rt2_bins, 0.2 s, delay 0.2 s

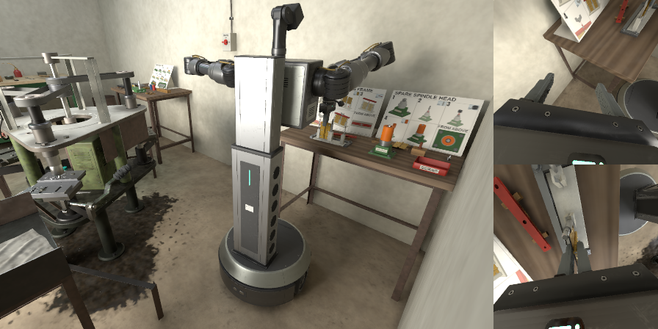R 407 -146 899, 1 0 -100, -99 16 -1, 8. L 473 309 1006, 47 -61 -63, -88 -31 -36, 80. Base. Camera -1023 -542 1330, 75 49 -44, 55 -83 0

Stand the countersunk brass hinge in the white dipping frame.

0 128 128 128 128 128 128 254 128 128 128 128 128 128 71 128 128 128
